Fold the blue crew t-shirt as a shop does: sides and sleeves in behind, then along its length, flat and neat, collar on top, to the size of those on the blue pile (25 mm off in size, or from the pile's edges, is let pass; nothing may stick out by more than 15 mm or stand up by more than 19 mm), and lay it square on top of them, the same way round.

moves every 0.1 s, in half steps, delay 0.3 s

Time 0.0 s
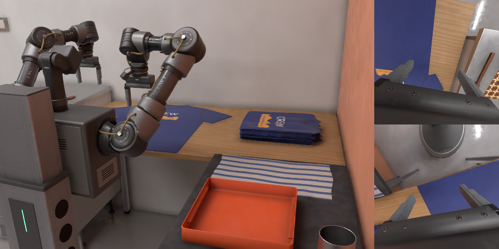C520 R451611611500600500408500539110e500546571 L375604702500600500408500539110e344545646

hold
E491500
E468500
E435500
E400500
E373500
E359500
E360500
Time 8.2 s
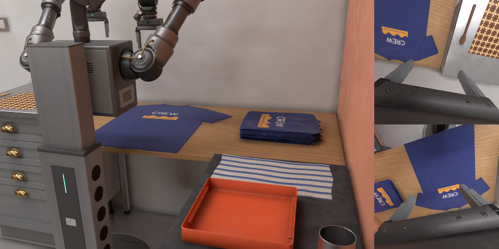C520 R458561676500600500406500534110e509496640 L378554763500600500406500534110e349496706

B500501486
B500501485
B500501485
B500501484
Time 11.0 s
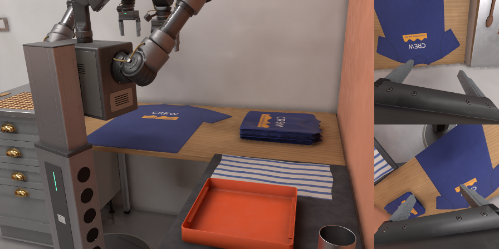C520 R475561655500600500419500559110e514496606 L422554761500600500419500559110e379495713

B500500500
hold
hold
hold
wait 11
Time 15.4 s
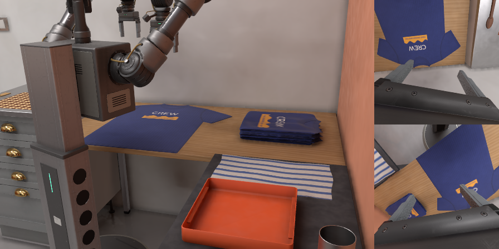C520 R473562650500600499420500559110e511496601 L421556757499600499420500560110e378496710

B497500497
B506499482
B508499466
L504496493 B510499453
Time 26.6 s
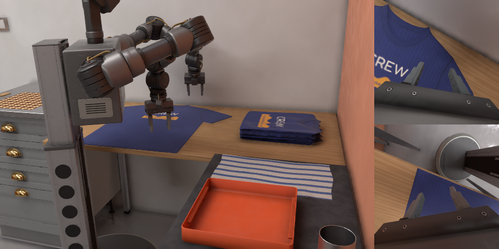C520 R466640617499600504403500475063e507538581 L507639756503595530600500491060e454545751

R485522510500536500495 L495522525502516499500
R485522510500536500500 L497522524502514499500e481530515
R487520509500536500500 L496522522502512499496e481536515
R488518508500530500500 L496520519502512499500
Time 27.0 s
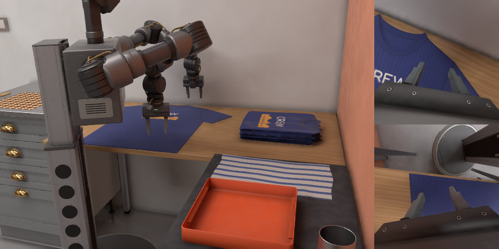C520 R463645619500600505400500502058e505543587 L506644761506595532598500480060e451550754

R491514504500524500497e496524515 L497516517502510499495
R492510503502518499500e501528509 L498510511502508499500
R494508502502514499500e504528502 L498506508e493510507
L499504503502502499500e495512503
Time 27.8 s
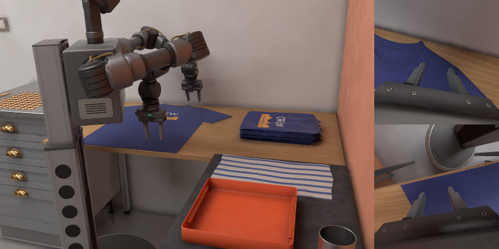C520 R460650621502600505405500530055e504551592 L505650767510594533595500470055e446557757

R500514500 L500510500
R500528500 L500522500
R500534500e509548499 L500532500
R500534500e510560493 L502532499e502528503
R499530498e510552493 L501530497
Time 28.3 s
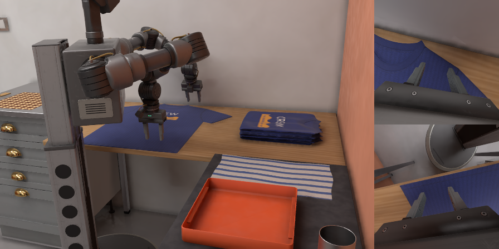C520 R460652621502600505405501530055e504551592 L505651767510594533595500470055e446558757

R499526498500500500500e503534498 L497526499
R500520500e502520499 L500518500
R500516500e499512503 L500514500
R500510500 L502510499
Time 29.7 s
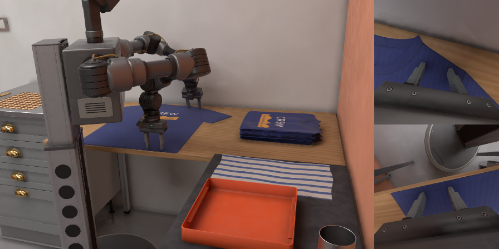C520 R460662621502600505405500530055e506565591 L505661767511594533595500470055e448564757

R500504500500500500497
hold
hold
hold
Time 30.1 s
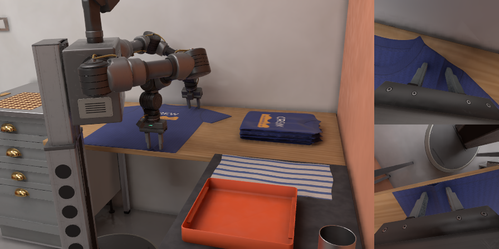C520 R459662622502600505405500530043e506565592 L505661767510594533595500470045e448564757

hold
hold
R501504497500500500503
hold
hold
R500504500500500500497
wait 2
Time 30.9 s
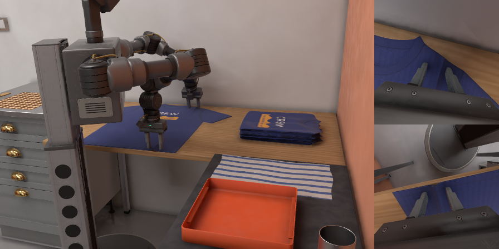C520 R459662621502600505405500530046e506565591 L505661767510594532595500470045e448564757

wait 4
R502504499500500500503
hold
hold
R500504500500500500497
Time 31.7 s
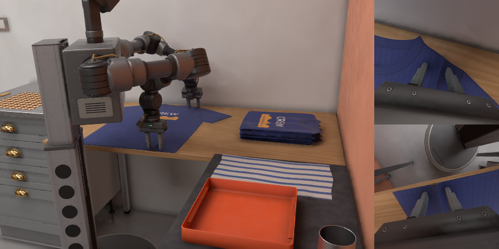C520 R459662621502600505405500530043e506565592 L505661767510594533595500470045e448564757

hold
hold
hold
hold
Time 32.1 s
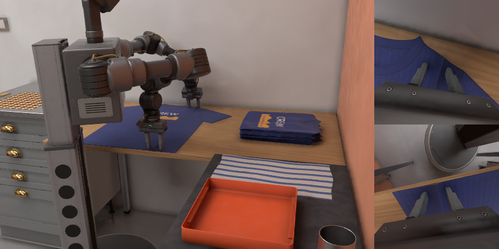C520 R459662621502600505405500530043e506565591 L505661767510594533595500470045e448564757

hold
hold
R502504499500500500503
hold
hold
R499504498500500500497
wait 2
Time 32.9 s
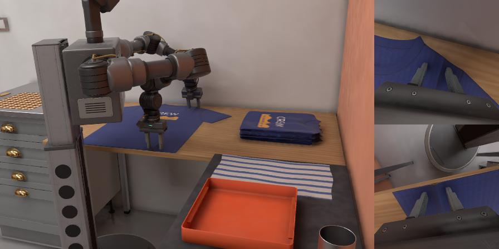C520 R460662621502600505405500530046e506565591 L505661767510594533595500470045e448564757

R502504499500502500508
hold
R502504499500500500500
hold
hold
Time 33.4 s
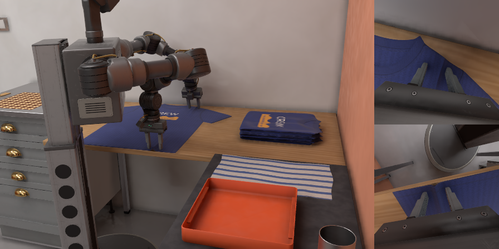C520 R460662621502600505405500530044e506565591 L505661767510594532595500470045e448564757

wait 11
R502504499500500500494 L500502500500500500492
hold
hold
hold
R500504500500500500495 L500502500500500500496
hold
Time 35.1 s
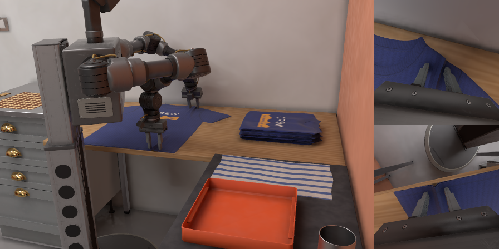C520 R460662621502600506405500530038e506565591 L505661767510594533595500470038e448564757

R499504498500500500495 L501502502500500500494
hold
hold
R502504499498500501494 L500502500500500500496
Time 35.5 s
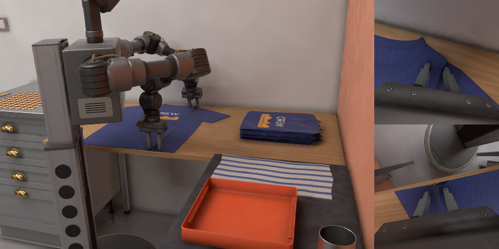C520 R460662621502600506405500530029e506565591 L505661767510594533595500470029e448564757

hold
hold
hold
R502504499500500500495 L500502500500500500494
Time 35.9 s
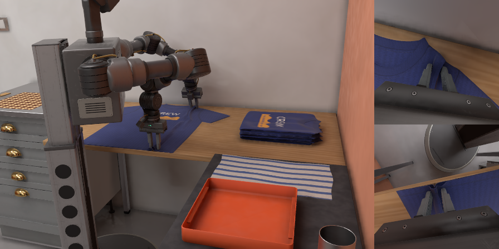C520 R460662621501600505405500530023e506565591 L505661767510594533595500470024e448564757

hold
hold
hold
R500504500500500500495 L500502500501500502495
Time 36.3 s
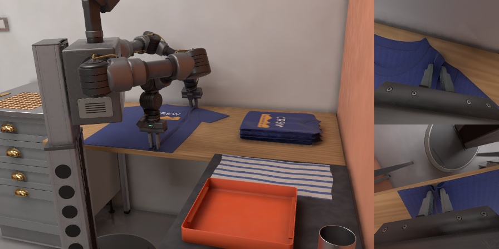C520 R460662621501600505405500530018e506565591 L505661767511594533595500470019e448564757

hold
L503502501500500500500
hold
R500504500500500500493 L500502500500500500493
R500504500500500500493 L500502500500500500493
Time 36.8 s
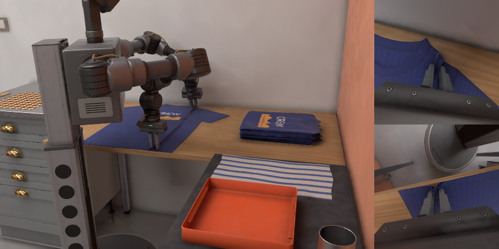C520 R460662621501600505405500530014e506565591 L505661767510594533595501470014e448564757

hold
hold
hold
hold
hold
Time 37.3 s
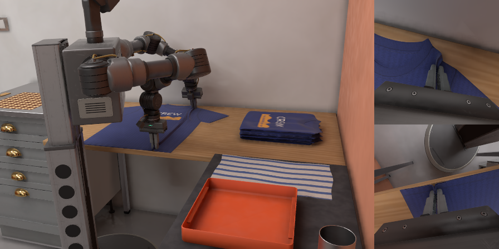C520 R460662622502600505405500530005e506565591 L505661767510594533595500470006e448564757

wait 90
R501498497 L500498500
R501492497 L500492500499500498500
R500484500501500502500 L501484502498500497500
R500478500502500503500 L500476500499500496500
R499472498 L500470500499500496500
R499466498501500504500 L500466500499500496500
R500460500501500504500 L500462500498500494500
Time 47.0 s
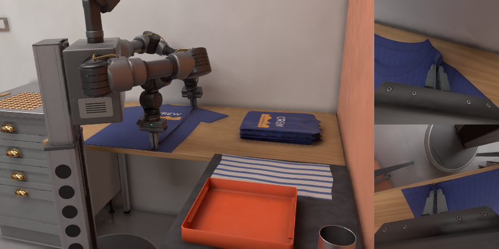C520 R460660621501600505405499530005e506564591 L505659767511594532595499470006e447563758

R502456499502500506500 L500456500497500492500
R499456498502500506500 L500454500497500492500
R499456498501500504500 L500454500498500494500
R500454500501500504500 L500454500498500494500
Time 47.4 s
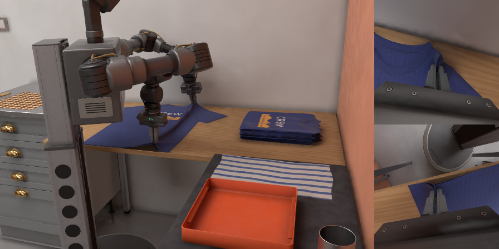C520 R460652621498600507405496530005e508557587 L506651767515594531595494470006e441560760

R500454500502500506500 L501454502498500494500
R499456498502500506500 L500454500498500494500
R501456497502500506500 L502454499497500492500
R502456499502500506500e499464477 L500454500497500492500
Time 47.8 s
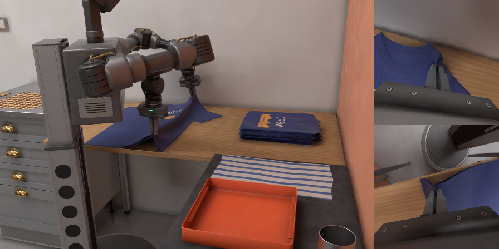C520 R460642621494600508405492530005e509550582 L505642767520593530595489470006e436558761

R500454500 L500454500497500492500
R498454501501500504500 L500456500498500494500
R499454498502500506500 L500456500498500494500
R501456497502500506500 L502454499498500494500
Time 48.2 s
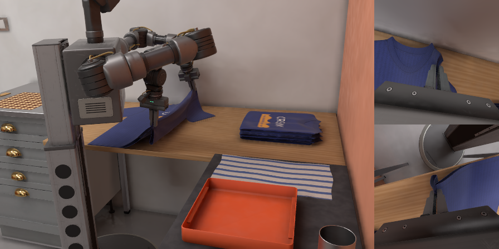C520 R460634621491599509405488530005e510545578 L505633767524593528594484470006e432557762

R501456497502500506500 L502454499498500494500e484486501
R500456500502500506500 L500454500497500492500e484488501
R498454501502500506500 L498454501497500492500e481482501
R498454501502500506500 L499454503498500494500e486482500
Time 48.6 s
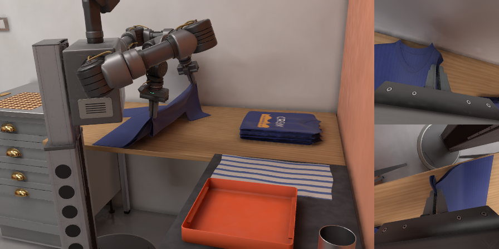C520 R460625621487599510406485530005e510538573 L505624767528592527593480470006e428555763

R499456498 L503454501500500493500e486484500
R501454497501500504500 L502456499498500494500
R499454498502500506500 L500456500497500492500
R500458500502500506500 L500458500498500494500e486486500
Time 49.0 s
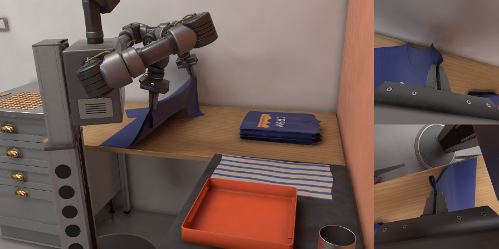C520 R459615621483598511407480530005e510533567 L505614767533591525592474471006e424552763

R500464500501500504500 L500462500498500494500
R500470500501500504500 L502468499499500496500
R499476498 L500476500499500496500
R501482497 L500480500
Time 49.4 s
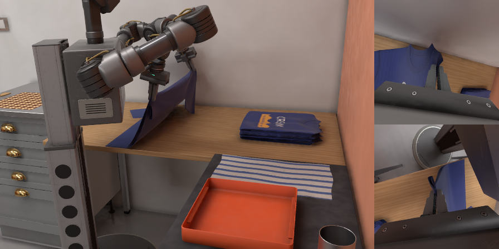C520 R459606621480597512407477530005e509527562 L505605767538590524591469471006e422549763

R500486500501500502500 L500486500499500498500
R500492500 L500492500
hold
hold
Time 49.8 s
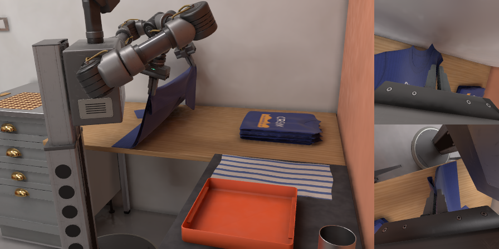C520 R460601621478597513408475530005e508525560 L506600767540589523590467471006e420548763

hold
L500498500
hold
hold
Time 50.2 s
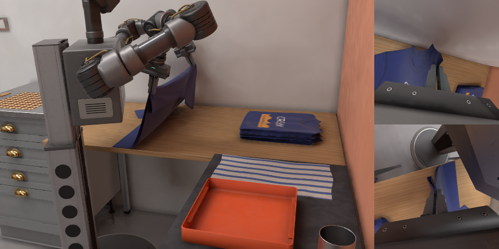C520 R460600621477596513408474529005e509525559 L506599767541589523590466471006e420548763

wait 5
R502502499 L503502498
R505506497 L505506497e503492498
R509508496 L508510497503498501500
R511510495 L509510496
R513514494 L513514494501500502500
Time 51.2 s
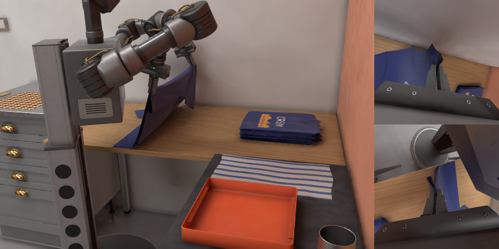C520 R460600621477596513408474529005e509525559 L506599767541589523590466471006e421548763

R515518494 L515516494501500502500
R518518495499500503500 L518518495502500503500
R522520493 L522518493
R525522490 L523522492504500502500
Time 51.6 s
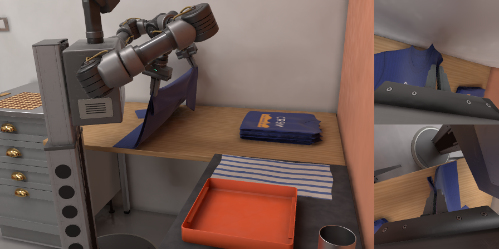C520 R462603620477596513408474529005e510528558 L508602766540589524590468471006e424546762

R527524489501500502500 L526524492505500504500
R527526489 L528526491505498504500
R529528490 L529526490503498505500
R529528490501500502500 L529528490503500505500
